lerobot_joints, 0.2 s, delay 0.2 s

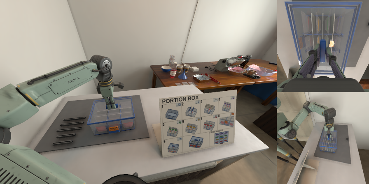R joints -58 112 76 110 -116 -94 -136, 657 -13 155, -1 -1 -100, 99 -17 0, 16. Torso joints 617. Base. Camera 238 -30 541, 75 -27 -60, -34 -94 0
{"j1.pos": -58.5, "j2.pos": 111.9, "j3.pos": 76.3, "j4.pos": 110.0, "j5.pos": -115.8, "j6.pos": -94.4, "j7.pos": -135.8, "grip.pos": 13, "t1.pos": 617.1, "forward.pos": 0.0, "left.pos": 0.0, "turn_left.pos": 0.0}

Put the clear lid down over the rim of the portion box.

{"j1.pos": -58.5, "j2.pos": 111.2, "j3.pos": 77.1, "j4.pos": 110.9, "j5.pos": -114.9, "j6.pos": -93.6, "j7.pos": -136.1, "grip.pos": 0, "t1.pos": 617.2, "forward.pos": 0.0, "left.pos": 0.1, "turn_left.pos": 0.0}
